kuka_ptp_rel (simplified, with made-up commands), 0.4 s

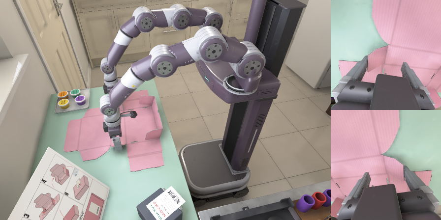R joints -6 75 -2 68 8 39 -1, 573 -118 56, 0 9 -100, 0 -100 -9, 94. L joints -4 62 32 41 7 44 -2, 577 131 55, 1 -9 -100, -1 -100 9, 94. Torso joints 754. Base. Camera 475 818 833, -13 -72 -68, -98 20 -3

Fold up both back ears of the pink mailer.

R: PTP_REL {A1 -1.26, A2 -0.67, A3 0.38, A4 -0.10, A5 9.84, A6 0.37, A7 -5.84}
R: GRIP(37.6)
L: PTP_REL {A1 -1.26, A2 -0.51, A3 0.06, A4 -0.10, A5 8.52, A6 0.82, A7 -4.96}
L: GRIP(34.8)
